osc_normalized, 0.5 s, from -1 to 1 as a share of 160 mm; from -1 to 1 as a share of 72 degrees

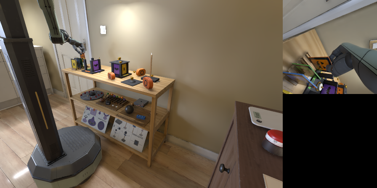R 475 435 945, 11 -55 -82, 98 19 1, 0, tips 21 50 146, 28 69 147, 4 66 146, -13 48 80. Base. Camera -275 -1096 1185, 69 59 -42, 66 -75 3

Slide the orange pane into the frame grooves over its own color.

[-0.102, -0.434, 0.476, 0.015, -0.007, 0.046, 1.00, 0.000, 0.000, 0.000, 0.000, 0.000, 0.000, 0.000, 0.000, 0.000, 0.000, 0.000, 0.000, 0.000, 0.000, 0.000]
